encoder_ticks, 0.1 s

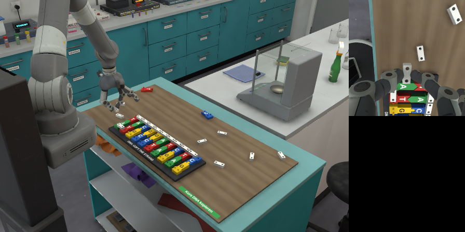R joints -43 40 -18 113 14 33 11, 506 231 102, 4 0 -100, 98 -17 4, 11, tips 0 -18 176, 30 111 167, 0 17 179, -30 110 167. Torso joints 881. Base. Camera -447 -903 945, 66 53 -53, 63 -78 0
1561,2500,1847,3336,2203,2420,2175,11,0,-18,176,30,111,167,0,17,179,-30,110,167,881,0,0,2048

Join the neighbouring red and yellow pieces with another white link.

1619,2458,1859,3430,2219,2359,2134,0,0,-14,175,30,112,167,0,10,177,-30,111,167,881,0,0,2048
